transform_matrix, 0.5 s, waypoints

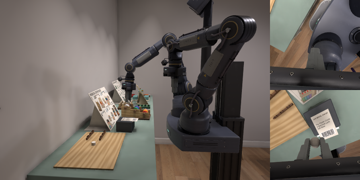R 432 -152 216, 6 11 -99, -44 -89 -13, 23. L 156 116 323, 0 0 -100, -87 -49 0, 0. Base. Camera 283 1052 444, 8 -99 -13, -100 -8 0
right matrix: 0.896 -0.439 0.064 0.432 -0.444 -0.889 0.111 -0.152 0.008 -0.128 -0.992 0.216; gripper: 0.023
left matrix: 0.493 -0.870 -0.002 0.156 -0.870 -0.493 0.000 0.116 -0.001 0.002 -1.000 0.323; gripper: 0.000
base: 0.000 0.000 0.000

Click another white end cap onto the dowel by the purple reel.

right matrix: 0.896 -0.439 0.065 0.432 -0.444 -0.889 0.111 -0.150 0.009 -0.128 -0.992 0.217; gripper: 0.000
left matrix: 0.484 -0.875 0.002 0.156 -0.875 -0.484 0.006 0.118 -0.005 -0.004 -1.000 0.323
base: 0.000 -0.028 0.004
